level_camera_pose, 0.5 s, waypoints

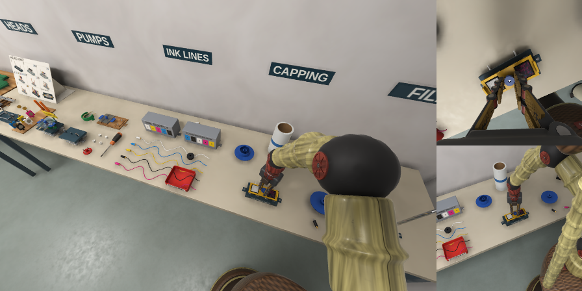R 238 860 394, 0 100 -1, 71 0 -71, 23. Base. Camera 934, 0 78 62, 100 0 0
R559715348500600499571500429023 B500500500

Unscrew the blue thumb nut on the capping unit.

R560715348500600500595499468019
